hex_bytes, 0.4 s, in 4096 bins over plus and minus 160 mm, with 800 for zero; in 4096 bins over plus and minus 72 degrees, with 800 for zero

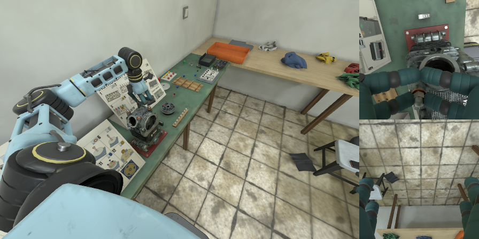R 482 328 57, 17 94 29, -85 0 52, 112, tips 19 -66 131, 19 66 131, -19 66 131, -19 -66 131. L -187 445 501, -1 100 0, 77 0 -63, 0, tips 19 7 105, 19 -6 105, -19 -12 109, -19 12 108. Base. Head 31 49. Camera 1465, 0 75 66, 100 0 0

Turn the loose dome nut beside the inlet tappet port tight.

80080080080080080000080080080080080080080080080080080080080080E7F6801800862FEB80080A8178007FB81D8008127F18007EC7EE800800800800800
